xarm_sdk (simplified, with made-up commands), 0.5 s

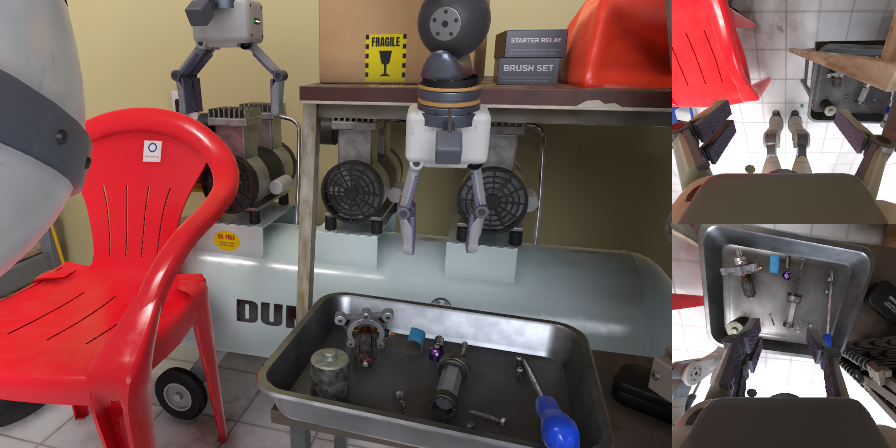R 379 -290 223, 14 1 -99, 11 -99 1, 58. L 469 13 346, 0 0 -100, 0 -100 0, 120. Camera -196 -334 411, 92 27 -30, 28 -96 0
right.set_servo_cartesian([378.5, -290.0, 223.4, 179.6, -8.0, 6.1])
right.set_gripper_position(412)
left.set_servo_cartesian([468.7, 13.4, 346.2, 180.0, -0.1, 0.1])
left.set_gripper_position(850)

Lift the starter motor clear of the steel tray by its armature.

right.set_servo_cartesian([397.0, -225.2, 144.4, 178.2, -16.3, 13.2])
left.set_servo_cartesian([468.8, 13.6, 346.4, 180.0, -0.1, 0.1])
